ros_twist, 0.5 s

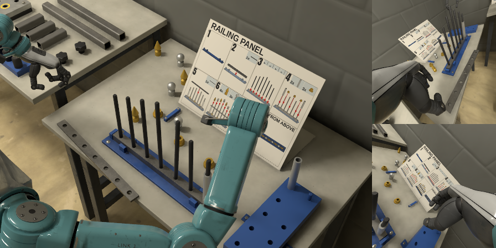R 609 -357 263, -1 5 -100, 95 30 1, 33, tips 16 23 125, 24 71 125, 6 71 126. L 457 237 171, -15 -21 -97, -82 58 0, 23, tips 17 -20 107, 16 -74 108, 6 -43 74. Base. Camera -44 -760 1117, 51 47 -73, 67 -74 0

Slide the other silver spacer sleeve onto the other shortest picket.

right_twist: {linear: {x: 0.182, y: -0.129, z: -0.059}, angular: {x: -0.55, y: -0.18, z: 0.16}}
right_gripper: {position: 0.034}
right_thumb: {thumb_x: 0.000, thumb_y: 0.000, thumb_z: 0.000}
right_index: {index_x: 0.000, index_y: 0.000, index_z: 0.000}
right_middle: {middle_x: 0.000, middle_y: 0.000, middle_z: 0.000}
left_twist: {linear: {x: 0.000, y: 0.000, z: 0.000}, angular: {x: 0.00, y: 0.00, z: 0.00}}
left_gripper: {position: 0.023}
left_thumb: {thumb_x: 0.000, thumb_y: 0.000, thumb_z: 0.000}
left_index: {index_x: 0.000, index_y: 0.000, index_z: 0.000}
left_middle: {middle_x: 0.000, middle_y: 0.000, middle_z: 0.000}
cmd_vel: {linear: {x: 0.000, y: 0.000}, angular: {z: 0.000}}
